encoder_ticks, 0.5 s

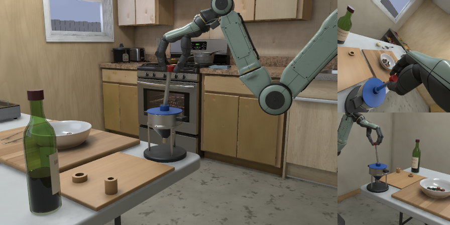R joints -27 30 125 5 -105 -12, 587 289 325, 25 4 -97, 74 64 21, 20, tips 20 37 148, 28 75 150, 5 77 150, -16 70 145. Torso joints 589. Camera -214 1046 403, 72 -67 -21, -68 -73 -1
1746,2390,3469,2108,851,1906,20,20,37,148,28,75,150,5,77,150,-16,70,145,589

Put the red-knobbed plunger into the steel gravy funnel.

1779,2428,3325,2165,839,1931,5,21,57,142,27,63,146,5,67,146,-16,70,145,589
